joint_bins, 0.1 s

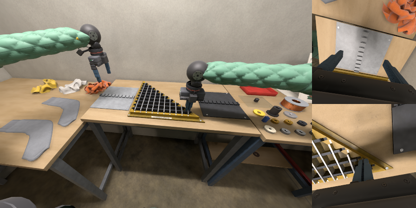R joints 100 46 -94 128 97 -88 81, 588 -116 36, 0 0 -100, 0 -100 0, 3. L joints 116 63 -104 108 -77 95 -46, 716 393 148, 0 0 -100, 100 0 0, 110. Torso joints 489. Base. Head 6 39. Camera 146 11 415, 77 8 -63, 11 -99 0

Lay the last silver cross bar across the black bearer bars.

128 128 128 128 128 128 128 34 128 128 128 128 128 128 128 255 128 128 128 128 128 128
